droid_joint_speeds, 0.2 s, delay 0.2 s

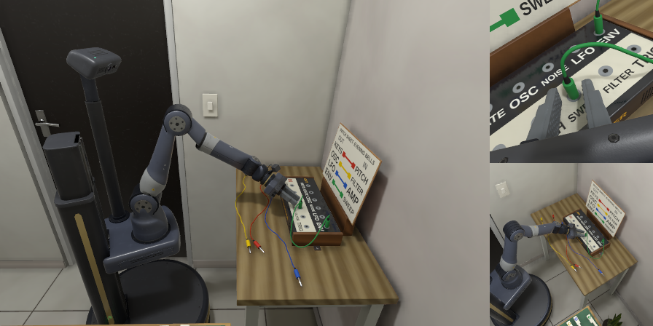R joints 17 30 91 -89 30 -75, 593 -282 84, 56 -70 -45, -78 -63 1, 27. Torso joints 319. Base. Camera 19 -983 696, 39 80 -46, 90 -43 3

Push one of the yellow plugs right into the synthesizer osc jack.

[-0.27, -0.29, -0.32, 1.89, 0.69, -0.97, 0.76, 0.000, 0.000, 0.000, 0.00]
